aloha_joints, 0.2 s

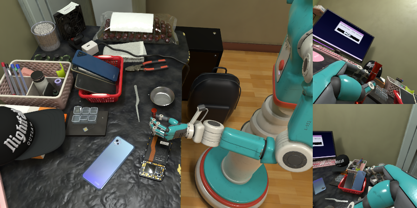R joints 84 44 -37 90 -89 71 -128, 422 -95 344, -5 79 -61, 99 10 5, 63, tips 10 -8 81, 14 69 82, 3 70 83, -8 70 80, -19 69 68. L joints -5 24 -5 99 77 29 23, 389 237 94, 93 -36 4, -34 -90 -26, 6, tips 13 -25 81, 13 -42 84, 2 -40 83, -9 -39 81, -14 -26 40. Torso joints 298. Camera 300 585 632, 15 -59 -80, -96 -27 2
[-0.083, 0.418, -0.090, 1.719, 1.350, 0.499, 0.398, 0.10, 0.013, -0.025, 0.081, 0.013, -0.042, 0.084, 0.002, -0.040, 0.083, -0.009, -0.039, 0.081, -0.014, -0.026, 0.040, 1.463, 0.772, -0.653, 1.578, -1.552, 1.246, -2.238, 1.00, 0.010, -0.008, 0.081, 0.014, 0.069, 0.082, 0.003, 0.070, 0.083, -0.008, 0.070, 0.080, -0.019, 0.069, 0.068, 0.298]

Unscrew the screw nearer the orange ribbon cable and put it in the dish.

[-0.082, 0.348, -0.063, 1.733, 1.381, 0.502, 0.300, 0.00, 0.011, -0.039, 0.075, 0.013, -0.032, 0.081, 0.003, -0.035, 0.081, -0.008, -0.038, 0.080, -0.014, -0.026, 0.040, 1.464, 0.772, -0.653, 1.578, -1.552, 1.246, -2.238, 1.00, 0.010, -0.008, 0.081, 0.014, 0.069, 0.082, 0.003, 0.070, 0.083, -0.008, 0.070, 0.080, -0.019, 0.069, 0.068, 0.298]
